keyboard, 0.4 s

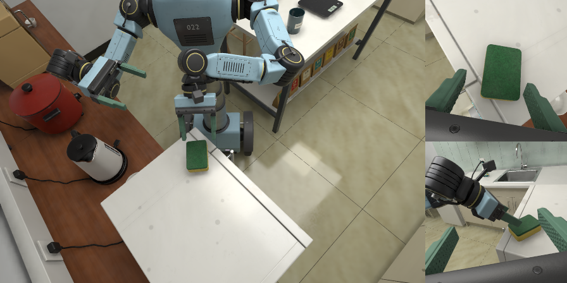R -275 479 415, 92 19 -33, -33 -3 -94, 107. L -106 601 326, -2 76 -65, -100 -1 1, 78. Camera 969, -10 89 45, 99 11 0

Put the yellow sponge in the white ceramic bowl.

R> d48 f30 s26 i11 e20 j8 x3 L> d77 f14 w41 k7 e17 j2 x20
